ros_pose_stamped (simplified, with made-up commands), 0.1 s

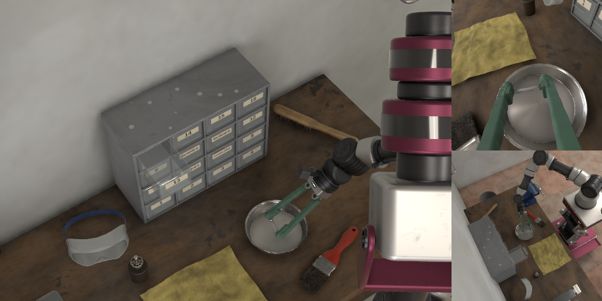R 503 -76 79, 13 74 -65, 99 -17 0, 45. Camera -264 580 1702, 51 -33 -80, -56 -83 -1
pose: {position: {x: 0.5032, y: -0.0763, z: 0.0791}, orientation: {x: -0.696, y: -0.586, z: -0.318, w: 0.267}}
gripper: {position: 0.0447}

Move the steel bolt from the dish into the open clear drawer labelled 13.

pose: {position: {x: 0.5155, y: -0.0616, z: 0.1118}, orientation: {x: -0.688, y: -0.591, z: -0.321, w: 0.274}}
gripper: {position: 0.0415}
